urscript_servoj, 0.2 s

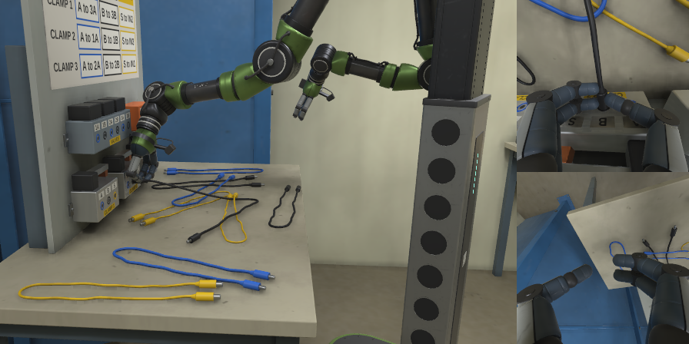R joints -17 -19 123 -39 -81 -86, 433 -184 192, 36 13 -92, -34 94 0, 26, tips 0 -22 129, 12 21 131, -12 21 131. L joints 14 23 56 -39 -76 -72, 599 414 66, 19 1 -98, -31 95 -5, 6, tips 0 11 126, 12 -13 131, -12 -12 131. Torso joints 830. Base. Camera -321 1254 405, 52 -82 -25, -84 -54 1
servoj([-0.2905, -0.3318, 2.1396, -0.6847, -1.4125, -1.5080]) # right
rq_move(203) # right
set_thumb([0.000, -0.022, 0.129]) # right
set_index([0.012, 0.021, 0.131]) # right
set_middle([-0.012, 0.021, 0.131]) # right
servoj([0.2413, 0.4018, 0.9783, -0.6869, -1.3237, -1.2645]) # left
rq_move(243) # left
set_thumb([0.000, 0.011, 0.126]) # left
set_index([0.012, -0.013, 0.131]) # left
set_middle([-0.012, -0.012, 0.131]) # left
set_torso([0.830])
set_base([0.000, 0.000, 0.0000])

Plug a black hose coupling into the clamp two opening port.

servoj([-0.2905, -0.3312, 2.1388, -0.6847, -1.4125, -1.5079]) # right
rq_move(202) # right
servoj([0.2416, 0.3978, 0.9844, -0.6866, -1.3261, -1.2657]) # left
rq_move(212) # left
set_thumb([0.000, 0.021, 0.130]) # left
set_index([0.012, -0.019, 0.131]) # left
set_middle([-0.012, -0.019, 0.131]) # left
set_base([0.000, 0.000, 0.0002])
